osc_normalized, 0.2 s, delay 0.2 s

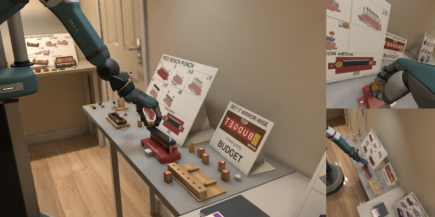R 388 527 85, -14 19 -97, 78 63 1, 16, tips 10 32 124, 24 62 125, 7 63 125. Base. Camera 1293 102 474, -84 44 -32, 48 88 -3

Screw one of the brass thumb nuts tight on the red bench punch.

[0.002, -0.003, 0.003, 0.105, 0.067, -0.138, 0.99, 0.000, 0.000, 0.000, 0.000, 0.000, 0.000, 0.000, 0.000, 0.000, 0.000, 0.000, 0.000]
